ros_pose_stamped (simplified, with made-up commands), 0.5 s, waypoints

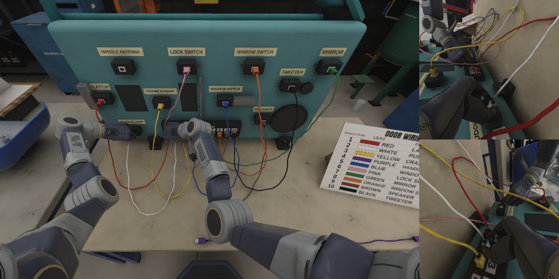R 653 159 133, 68 3 -73, -6 100 -1, 4, tips 17 34 124, 16 59 125, 7 45 63, -10 43 56, -22 42 51. L 652 370 133, 68 -3 -74, 7 100 2, 3, tips 17 -34 124, 16 -59 125, 7 -45 63, -10 -43 56, -22 -42 51. Base. Head 0 48. Camera 114 3 710, 67 0 -75, 0 -100 0
right_pose: {position: {x: 0.6532, y: 0.1585, z: 0.1334}, orientation: {x: -0.031, y: 0.930, z: 0.005, w: 0.366}}
right_gripper: {position: 0.0035}
right_thumb: {thumb_x: 0.0168, thumb_y: 0.0336, thumb_z: 0.1241}
right_index: {index_x: 0.0158, index_y: 0.0590, index_z: 0.1253}
right_middle: {middle_x: 0.0068, middle_y: 0.0453, middle_z: 0.0629}
right_ring: {ring_x: -0.0100, ring_y: 0.0431, ring_z: 0.0560}
right_little: {little_x: -0.0221, little_y: 0.0420, little_z: 0.0508}
left_pose: {position: {x: 0.6518, y: 0.3696, z: 0.1326}, orientation: {x: 0.037, y: 0.931, z: -0.003, w: 0.363}}
left_gripper: {position: 0.0032}
left_thumb: {thumb_x: 0.0174, thumb_y: -0.0340, thumb_z: 0.1243}
left_index: {index_x: 0.0158, index_y: -0.0594, index_z: 0.1250}
left_middle: {middle_x: 0.0069, middle_y: -0.0451, middle_z: 0.0628}
left_ring: {ring_x: -0.0099, ring_y: -0.0433, ring_z: 0.0555}
left_little: {little_x: -0.0219, little_y: -0.0420, little_z: 0.0505}
base: {forward: 0.0000, left: 0.0000, turn_left: 0.000}
head: {pan: 0.001, tilt: 0.838}

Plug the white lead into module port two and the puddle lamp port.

right_pose: {position: {x: 0.6566, y: 0.1583, z: 0.1335}, orientation: {x: -0.030, y: 0.930, z: 0.005, w: 0.367}}
right_gripper: {position: 0.0010}
right_thumb: {thumb_x: 0.0149, thumb_y: 0.0315, thumb_z: 0.1242}
right_index: {index_x: 0.0150, index_y: 0.0621, index_z: 0.1253}
right_middle: {middle_x: 0.0058, middle_y: 0.0433, middle_z: 0.0723}
right_ring: {ring_x: -0.0099, ring_y: 0.0408, ring_z: 0.0644}
right_little: {little_x: -0.0212, little_y: 0.0387, little_z: 0.0570}
left_pose: {position: {x: 0.6555, y: 0.3693, z: 0.1327}, orientation: {x: 0.037, y: 0.931, z: -0.004, w: 0.364}}
left_gripper: {position: 0.0061}
left_thumb: {thumb_x: 0.0168, thumb_y: -0.0315, thumb_z: 0.1245}
left_index: {index_x: 0.0154, index_y: -0.0619, index_z: 0.1254}
left_middle: {middle_x: 0.0069, middle_y: -0.0452, middle_z: 0.0627}
left_ring: {ring_x: -0.0100, ring_y: -0.0435, ring_z: 0.0553}
left_little: {little_x: -0.0215, little_y: -0.0420, little_z: 0.0505}
base: {forward: -0.0004, left: -0.0001, turn_left: 0.001}
head: {pan: 0.004, tilt: 0.837}
